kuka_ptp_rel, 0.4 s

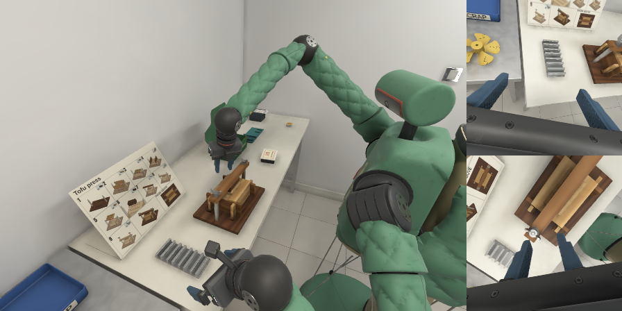R joints 132 -3 -109 99 -60 74 123, 580 277 275, 19 -12 -98, -53 -85 0, 40. L joints -41 47 81 140 -88 84 3, 375 612 232, 73 -16 -66, -15 -99 8, 110. Torso joints 547. Base. Camera 139 871 753, 48 -72 -50, -83 -55 0

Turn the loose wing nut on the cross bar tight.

R: PTP_REL {A1 0.92, A2 0.01, A3 -0.09, A4 0.74, A5 -0.65, A6 0.16, A7 0.74}
L: PTP_REL {A1 -0.01, A2 0.05, A3 -0.07, A4 -0.01, A5 -0.05, A6 -0.04, A7 0.04}
